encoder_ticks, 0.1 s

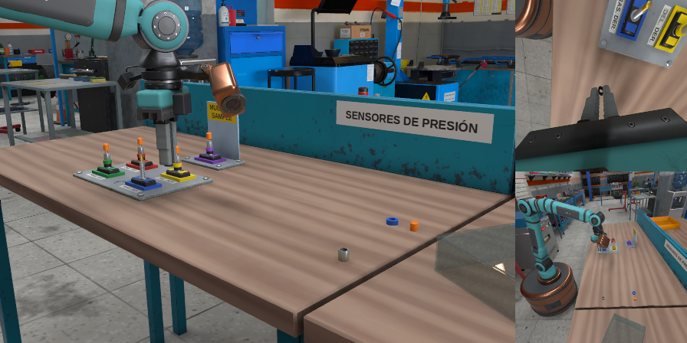R joints -3 9 95 -1 76 43, 740 35 91, 0 -1 -100, 64 77 -1, 9. Camera 543 -873 296, 36 90 -25, 92 -38 -2
2012,2146,3127,2042,2918,2539,9

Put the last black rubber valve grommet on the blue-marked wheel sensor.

1950,2138,3124,2046,2926,2555,9
